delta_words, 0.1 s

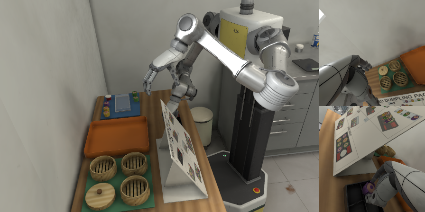R 18 884 1134, -1 100 -1, -63 -1 -78, 20, tips 14 26 134, 16 76 136, 7 48 68, -11 47 60. L -15 439 812, 0 100 0, 92 0 38, 104, tips 9 10 133, 25 -112 135, 7 -113 135, -11 -113 131. Base. Camera 1769, -3 55 84, 100 6 0

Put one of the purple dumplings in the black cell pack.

R right 0 open 1t500499500i500499500m500500500r500501500 L right 0 B500500500
